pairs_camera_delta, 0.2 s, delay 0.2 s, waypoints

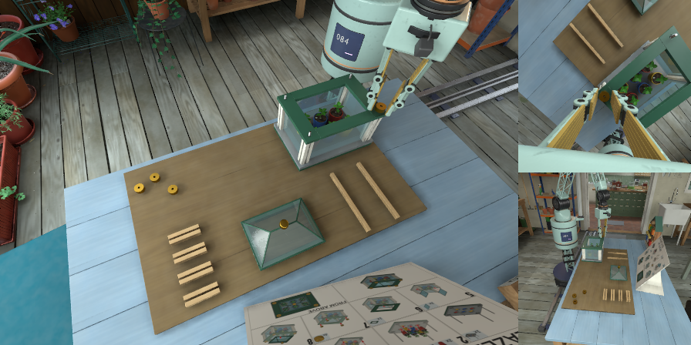R 319 -180 681, 1 51 86, -89 -39 23, 34. Base. Camera 680, -1 -50 -86

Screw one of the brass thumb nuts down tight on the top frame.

position x=+0 y=+0 z=+0 rotation rx=+0.2 ry=+17.4 rz=+29.8 grip=-14 | base forward=+0 left=+0 turn_left=+0.0
